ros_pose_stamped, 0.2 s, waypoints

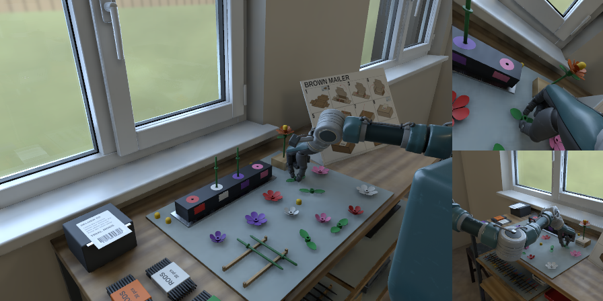R 656 -203 823, 0 1 -100, 100 1 0, 3, tips 15 33 124, 16 59 126, 7 43 75, -10 41 66, -21 39 60. Base. Camera -43 375 1329, 82 -40 -42, -45 -89 -3
pose: {position: {x: 0.6560, y: -0.2027, z: 0.8233}, orientation: {x: -0.705, y: -0.709, z: -0.001, w: 0.002}}
gripper: {position: 0.0028}
thumb: {thumb_x: 0.0151, thumb_y: 0.0333, thumb_z: 0.1240}
index: {index_x: 0.0159, index_y: 0.0589, index_z: 0.1256}
middle: {middle_x: 0.0065, middle_y: 0.0432, middle_z: 0.0746}
ring: {ring_x: -0.0099, ring_y: 0.0405, ring_z: 0.0656}
little: {little_x: -0.0210, little_y: 0.0386, little_z: 0.0598}
base: {forward: 0.0000, left: 0.0000, turn_left: 0.000}

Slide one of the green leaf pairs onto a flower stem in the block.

gripper: {position: 0.0021}
thumb: {thumb_x: 0.0151, thumb_y: 0.0345, thumb_z: 0.1238}
index: {index_x: 0.0165, index_y: 0.0564, index_z: 0.1252}
middle: {middle_x: 0.0065, middle_y: 0.0432, middle_z: 0.0737}
ring: {ring_x: -0.0100, ring_y: 0.0405, ring_z: 0.0652}
little: {little_x: -0.0208, little_y: 0.0391, little_z: 0.0588}
